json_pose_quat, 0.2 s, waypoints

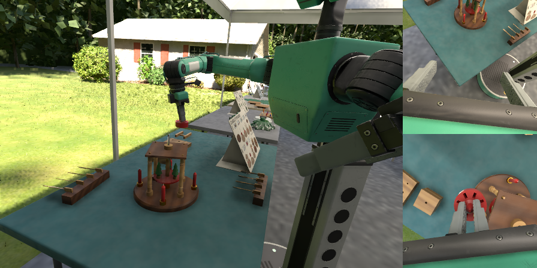R 487 -243 293, -20 -7 -98, -30 95 0, 12. L 360 490 429, 21 -72 -66, -96 -28 -1, 110. Base. Camera 564 685 515, -17 -94 -30, -98 15 8
{"right": {"position": [0.487, -0.243, 0.293], "rotation": [0.107, 0.150, -0.983, 0.018], "gripper": 0.012}, "left": {"position": [0.360, 0.490, 0.429], "rotation": [0.245, 0.727, -0.549, 0.330], "gripper": 0.110}, "base": [0.000, 0.000, 0.000]}

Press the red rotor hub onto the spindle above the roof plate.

{"right": {"position": [0.526, -0.157, 0.317], "rotation": [0.106, 0.153, -0.982, 0.017], "gripper": 0.000}, "left": {"position": [0.360, 0.490, 0.430], "rotation": [0.244, 0.730, -0.546, 0.331]}}
